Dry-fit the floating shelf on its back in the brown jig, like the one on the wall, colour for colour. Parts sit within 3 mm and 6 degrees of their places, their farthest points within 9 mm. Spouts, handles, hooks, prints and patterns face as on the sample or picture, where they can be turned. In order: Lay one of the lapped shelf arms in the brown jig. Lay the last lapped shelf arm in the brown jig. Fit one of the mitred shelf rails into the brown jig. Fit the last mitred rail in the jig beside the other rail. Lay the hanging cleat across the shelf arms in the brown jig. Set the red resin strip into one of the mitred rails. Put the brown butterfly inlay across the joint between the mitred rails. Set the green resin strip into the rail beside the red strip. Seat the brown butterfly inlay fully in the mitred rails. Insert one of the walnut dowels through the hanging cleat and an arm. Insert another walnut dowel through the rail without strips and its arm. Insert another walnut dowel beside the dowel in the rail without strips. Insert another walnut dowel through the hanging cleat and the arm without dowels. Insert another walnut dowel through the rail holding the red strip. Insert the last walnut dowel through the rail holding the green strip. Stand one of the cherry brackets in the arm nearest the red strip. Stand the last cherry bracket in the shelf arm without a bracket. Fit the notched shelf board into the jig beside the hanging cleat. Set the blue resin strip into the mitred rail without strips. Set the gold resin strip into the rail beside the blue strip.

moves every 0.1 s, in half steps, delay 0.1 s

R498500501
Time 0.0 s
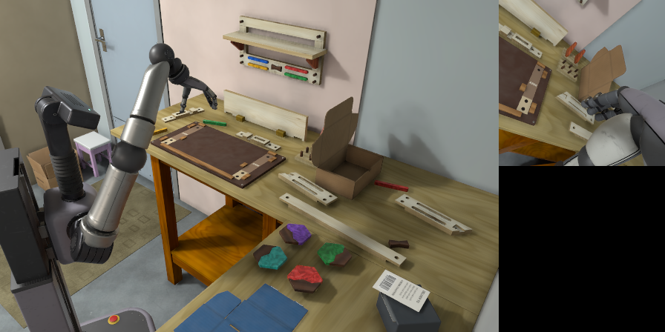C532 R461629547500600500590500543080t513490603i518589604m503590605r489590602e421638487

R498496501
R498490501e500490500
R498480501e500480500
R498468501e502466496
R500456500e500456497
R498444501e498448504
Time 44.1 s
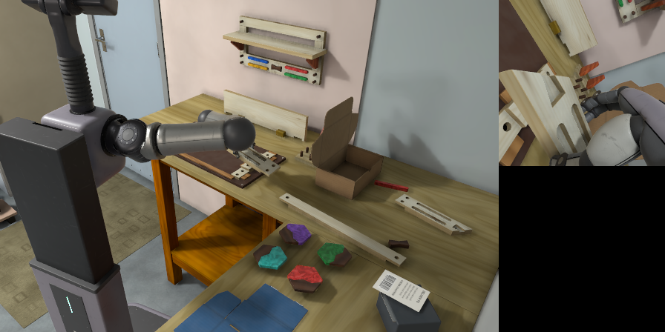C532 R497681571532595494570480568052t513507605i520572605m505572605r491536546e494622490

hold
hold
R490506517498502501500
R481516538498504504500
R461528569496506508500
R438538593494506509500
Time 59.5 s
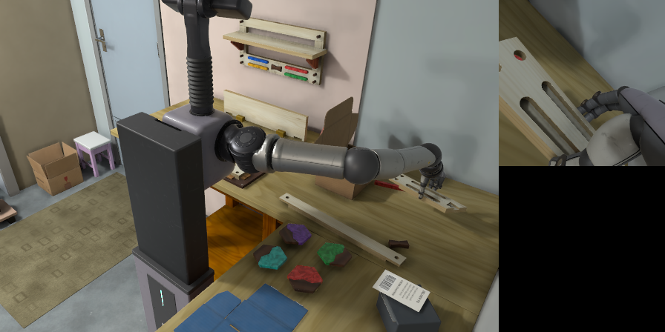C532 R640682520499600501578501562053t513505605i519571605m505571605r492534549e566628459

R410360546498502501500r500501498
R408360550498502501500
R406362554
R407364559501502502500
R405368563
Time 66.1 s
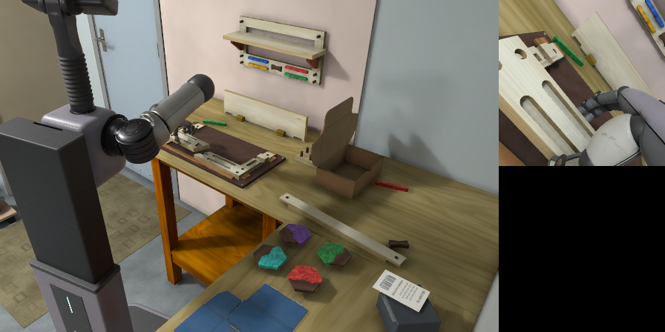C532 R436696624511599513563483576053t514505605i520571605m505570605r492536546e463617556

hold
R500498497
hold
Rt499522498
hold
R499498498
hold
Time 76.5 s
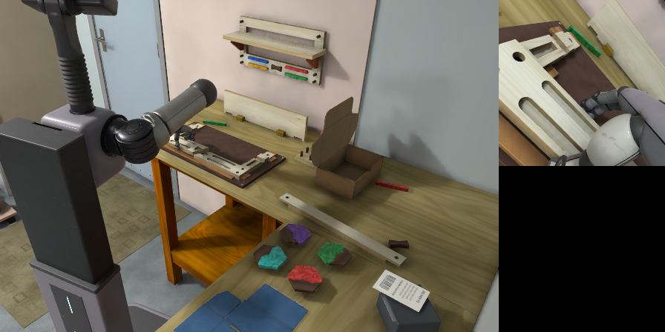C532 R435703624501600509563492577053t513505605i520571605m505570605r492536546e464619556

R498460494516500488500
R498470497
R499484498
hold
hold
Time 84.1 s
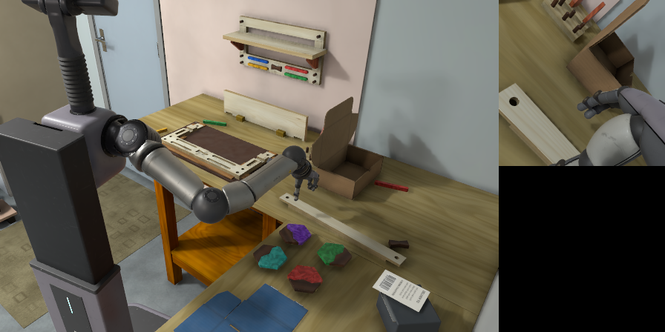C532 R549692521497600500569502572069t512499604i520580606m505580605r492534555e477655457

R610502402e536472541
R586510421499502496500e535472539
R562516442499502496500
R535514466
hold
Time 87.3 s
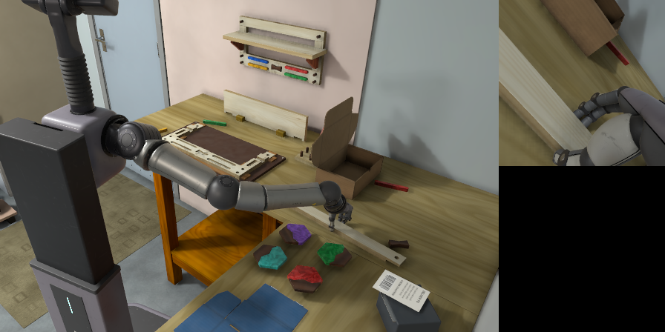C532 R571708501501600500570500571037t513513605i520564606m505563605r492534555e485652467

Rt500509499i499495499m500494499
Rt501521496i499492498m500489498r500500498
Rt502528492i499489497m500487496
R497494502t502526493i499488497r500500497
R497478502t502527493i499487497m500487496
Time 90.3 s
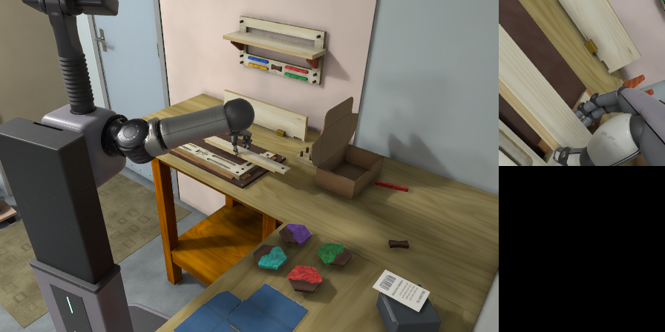C532 R492692597503600496566501575034t514515605i520562605m506561605r492536547e490614517

R460498665
R470498666502496499500t501526493e428532640
R476498659
R478502645
R482512613502498499500
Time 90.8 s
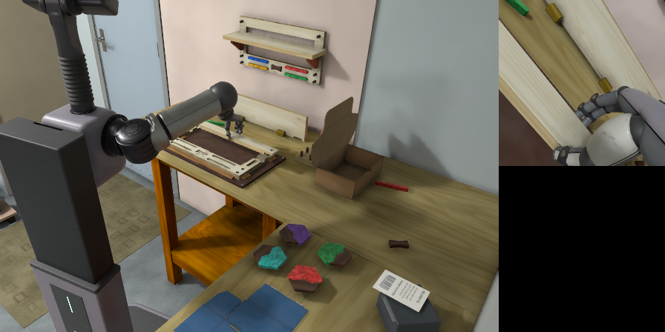C532 R486693629503600496564501576034t515515605i520562605m506561605r492537547e476620546

R487520578
R493516542
R498508518t500526493
hold
hold
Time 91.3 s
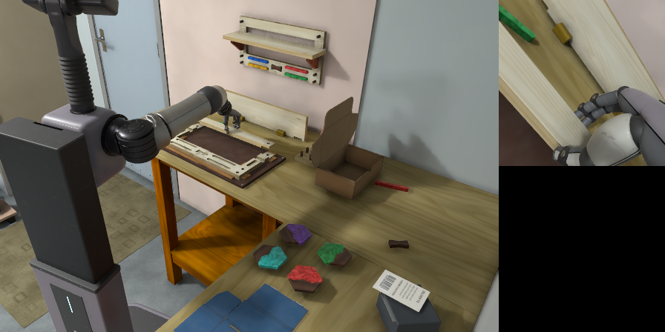C532 R484696642504600497564500577034t514515605i520562605m506561605r492537547e468626554

hold
hold
hold
hold
R499496496
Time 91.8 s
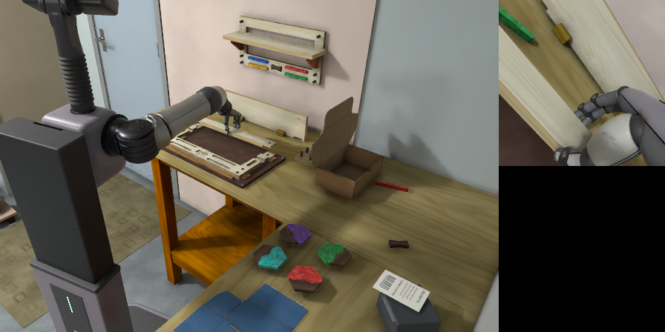C532 R484696642504600497564500577034t513515605i520562605m506561605r492537547e468626554

hold
hold
hold
hold
R496502498500498500500
R496510498
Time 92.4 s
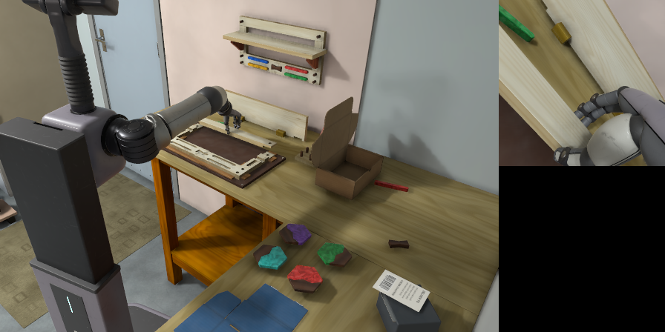C532 R484696642504600497564500577034t513515605i520562605m506561605r492537547e469626554

R497516495499496498500
R498518497
R496520498
R497520500502500499500
R497520500
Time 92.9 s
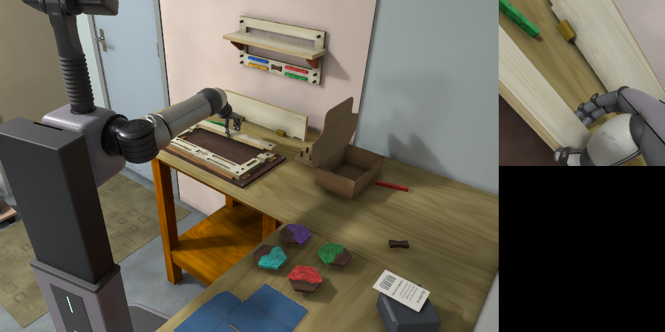C532 R484700642504600496562500578034t513515605i520562605m506561605r492537547e468628554

R497518500
R493514497500498500500
R490506497500494500500
R489500495500492500500
R489498495500492500500
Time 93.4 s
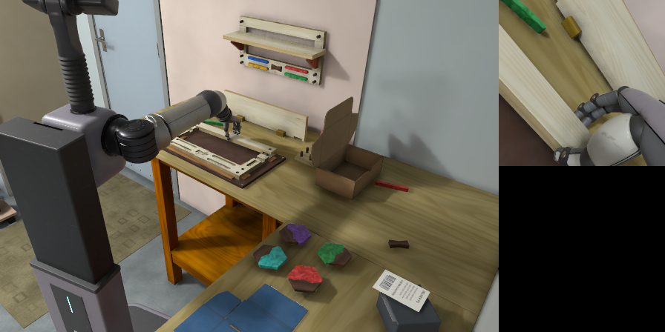C532 R483703642504600497561500579034t513515605i520562605m506562605r492537547e468629554

R487498499500494500500
R487498502
R490502503502498503500
R491504501
R492504499503502505500
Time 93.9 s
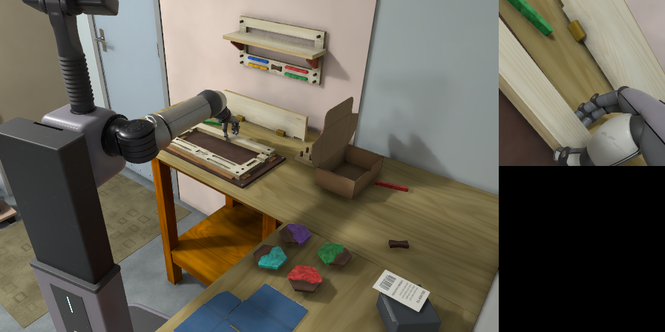C532 R482703641504600498559500581034t514515605i520562605m505561605r492537547e469629554

R489502495502504503500e507504495
R488500494501506502500
R489500491501508502500t500526492
R486502488501506502500
R484506482502504503500
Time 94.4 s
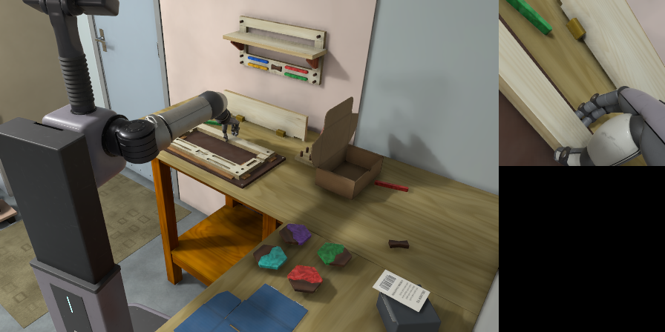C532 R482704641502600499562500578034t513516604i520562605m505562605r492537547e470629553

R484506482t501524493m499485495
R486508483
R491508491t501520495i499481496m499481494
R499508498
R500508500
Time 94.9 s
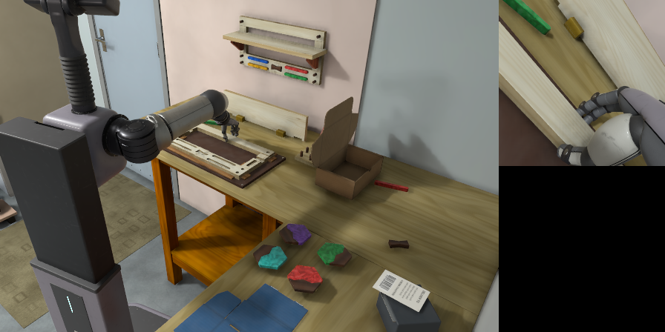C532 R481705640502600501563498578034t512519604i520565606m505565605r492537547e470628553

hold
Rt501523493i498484496m500484494
hold
hold
hold
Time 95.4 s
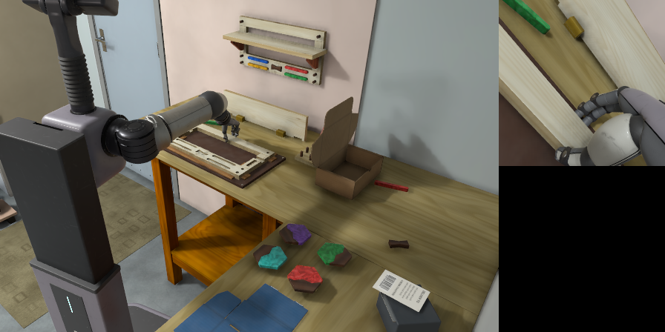C532 R482705641501600500563499578034t513516604i520563605m505563605r492537547e470629553

R495508496t500513498i500493499m500492498
Rt500500501i500500501m500500501
Rt500499500i500502500m500501500
R497504495t500497500i500502500m500502500
R498488497t500496499i500503499m500503499
R498466497t500492500i500507500m500507500r500499502
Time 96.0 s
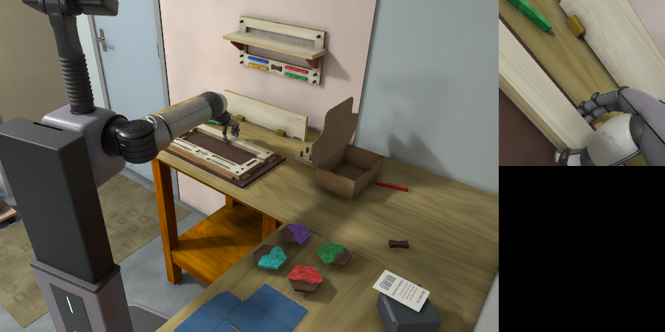C532 R481706640501600500563500578039t512514605i520566606m505566605r492537547e470630553

R498450497t500493500i499508500m500509500r500499504
R498448497i499504500m500505500r500499504
R497462500m500501500r500499505
R497478500i500499500r500499504
Rr500499504
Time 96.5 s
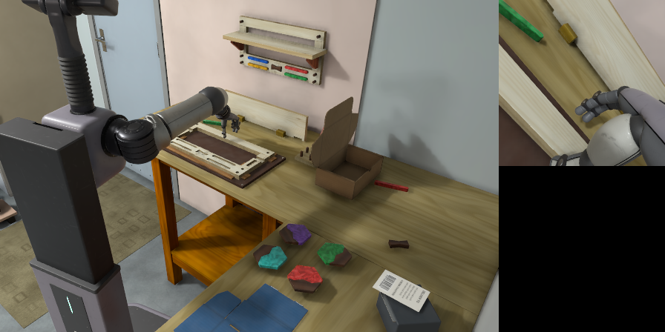C532 R481698640501600500563500578053t512506605i520572605m505573605r492535553e471625552

hold
hold
hold
R511492487500502500500t500505500i500496500m500495500
R526486474500504500500e524490478
R550474452500510500500i500496500m500495500e542480455
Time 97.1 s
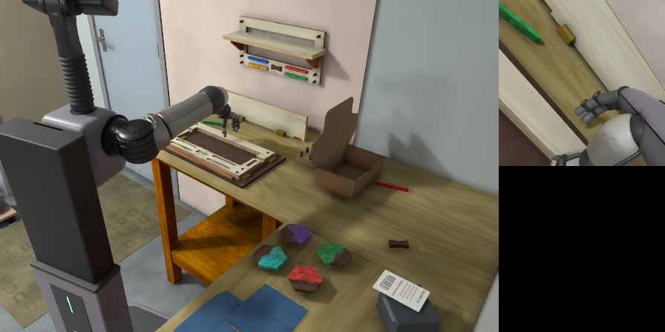C532 R482697639501600500563500577049t512508605i520570606m505570605r492534555e471625551

R569466434500514500500t500504500i500496500m500495500
R586464417500520500500t500504500i500495500m500495500
R598472406500522500500t500504500i500495500m500495500
R603488400500522500500t500504500i500494500m500495500
R604504401500522500500t500504500i500494500m500495500e551498417
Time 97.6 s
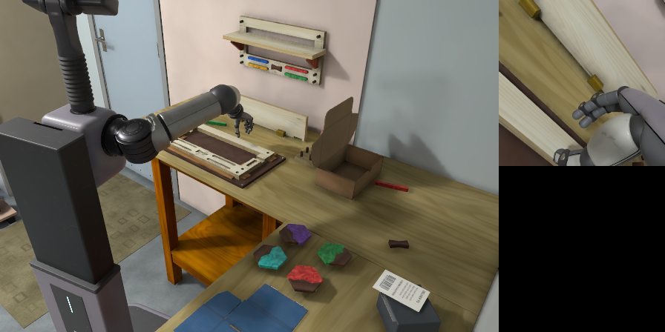C532 R498692625501600500572500570036t513514605i520563606m505563605r492534555e480619540

R599522405501522502500t500504500i500494500m500495500
R591532414500520500500t500505500i500494500m500495500
R571534430500516500500t500505500i500494500m500495500
R550530450500512500500t500505500i500494500m500495500
R528522470t500505500i500494500m500495500
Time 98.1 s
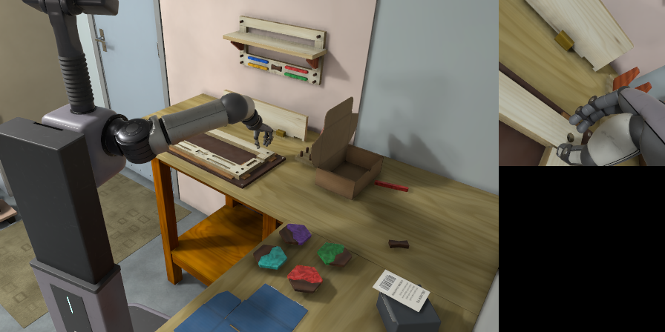C532 R517697607500600500581500559020t513521605i520553606m505554605r492534555e489621525

Rt500505500i500494500m500495500
Rt500505500i500494500m500495500
Rt500505500i500493500m500495500
Rt500505500i500493499m500495500
Rt500506500i500495499m500495500
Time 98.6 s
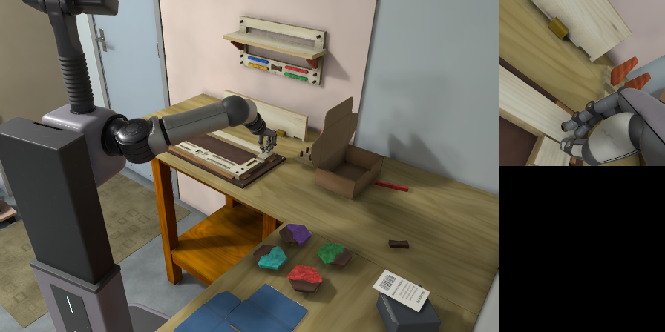C532 R519699606500600500582500558004t513528605i520544606m505547605r492534555e490621524

Rt500506500m500495500
Rt500506500
Rm500499500
Rt500506498i499497499m500497499
Rt501510496i498495498m500495497r500500498
